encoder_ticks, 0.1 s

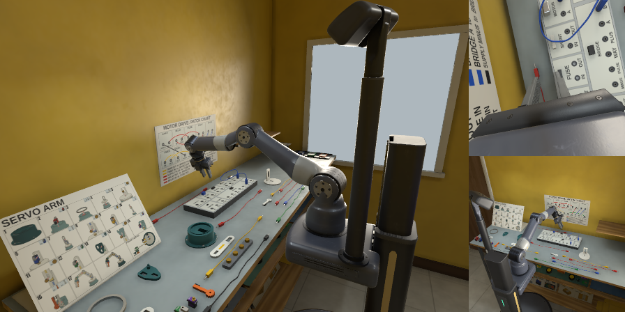R joints 5 70 28 -28 80 -93, 723 -155 110, 1 -46 -89, -100 -4 0, 30. Torso joints 525. Base. Camera -107 957 606, 49 -83 -27, -87 -50 -3
2100,2843,2365,1733,2960,993,30,525,0,0,2048

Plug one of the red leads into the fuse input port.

2081,2871,2403,1652,2849,971,30,525,0,0,2048
